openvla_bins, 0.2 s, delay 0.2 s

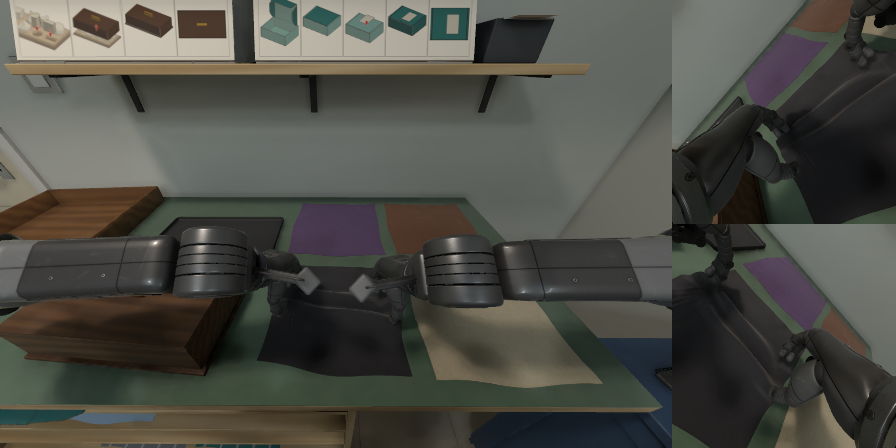R 99 151 437, 0 81 59, -19 -58 79, 50, tips 15 14 125, 24 79 126, 6 79 125, -10 40 66, -21 39 60. L -98 143 445, 0 81 59, -21 58 -79, 50, tips 15 -14 124, 23 -79 126, 6 -79 125, -10 -40 66, -21 -39 59. Base. Head 0 26. Camera 412, 0 -81 -59

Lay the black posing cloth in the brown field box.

128 128 128 128 128 128 177 128 119 128 128 137 128 128 136 128 128 128 128 128 128 128 128 128 128 128 128 128 178 128 136 128 129 120 128 128 120 128 128 128 128 128 128 128 128 128 128 128 128
